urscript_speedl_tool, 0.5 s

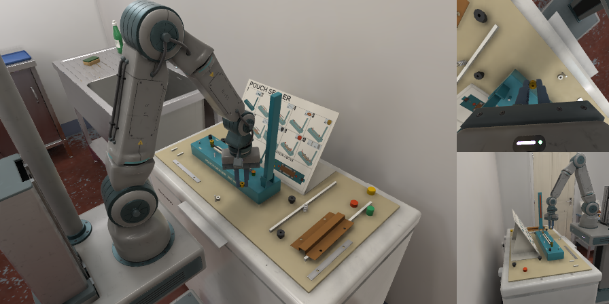R 2 663 757, 0 100 0, -100 0 0, 15. Base. Camera 764, -4 58 81, 100 6 0

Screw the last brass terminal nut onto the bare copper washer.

speedl(in_tool([-0.132, -0.071, -0.026, 0.00, 0.00, -0.62]), a=5)
rq_move(237)
set_base([0.000, 0.000, 0.000])
